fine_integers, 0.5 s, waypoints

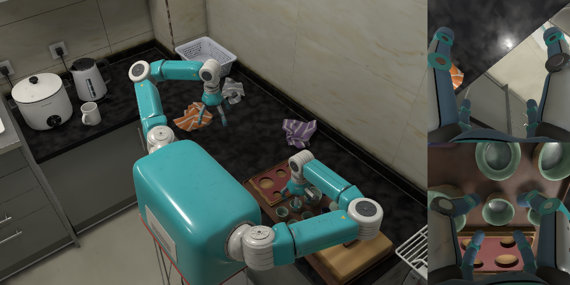R 397 -103 62, -1 1 -100, -64 77 1, 63, tips 0 -39 123, 38 0 123, 0 38 123, -38 0 123. L 339 331 242, 0 1 -100, 0 -100 -1, 126, tips 0 73 123, 73 0 123, 0 -73 123, -73 0 123. Base. Camera -329 -707 1259, 39 61 -69, 81 -59 -7
39666,-10322,6187,10594,-29538,-107,6329,0,-3861,12319,3809,0,12347,0,3808,12347,-3827,0,12348,33926,33122,24249,-31352,-14,-32,12610,0,7273,12311,7278,0,12309,0,-7278,12309,-7280,0,12308,0,0,0

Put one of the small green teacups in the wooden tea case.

39722,-10197,3761,10597,-29545,-111,6362,0,-3886,12323,3844,0,12352,0,3844,12352,-3862,0,12352,33927,33118,24208,-31350,-11,-13,12610,0,7273,12311,7278,0,12309,0,-7278,12309,-7280,0,12308,-1,0,0
